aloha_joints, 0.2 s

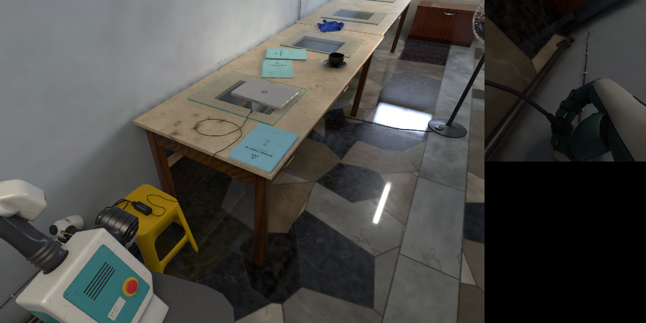R joints 52 11 71 46 -72 -93, 669 -228 342, 35 -7 -94, 21 98 1, 22, tips 16 28 124, 24 64 125, 7 67 125, -10 43 56, -22 42 51. Torso joints 22. Base. Camera -403 222 1579, 24 -72 -65, -95 -30 -2
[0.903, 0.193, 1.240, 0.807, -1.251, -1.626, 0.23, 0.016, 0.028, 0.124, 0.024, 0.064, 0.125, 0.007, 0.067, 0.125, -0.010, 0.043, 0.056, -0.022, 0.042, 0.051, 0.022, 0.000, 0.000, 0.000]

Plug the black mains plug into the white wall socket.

[0.905, 0.190, 1.237, 0.805, -1.250, -1.627, 0.08, 0.018, 0.054, 0.115, 0.022, 0.051, 0.121, 0.006, 0.053, 0.119, -0.011, 0.043, 0.056, -0.021, 0.041, 0.051, 0.022, 0.000, 0.000, 0.000]
